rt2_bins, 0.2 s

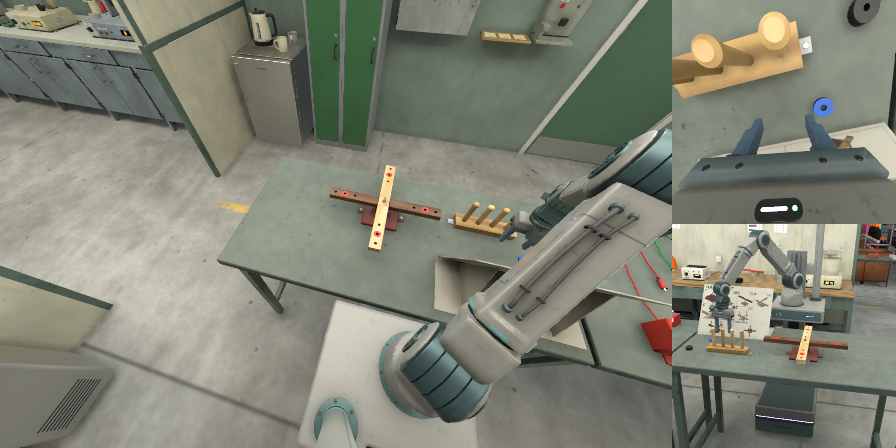R 523 -307 76, 2 0 -100, -15 -99 0, 60. Base. Camera -7 169 728, 55 15 -82, 27 -96 0

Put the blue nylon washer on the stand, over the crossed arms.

0 123 99 120 130 130 125 115 128 128 128
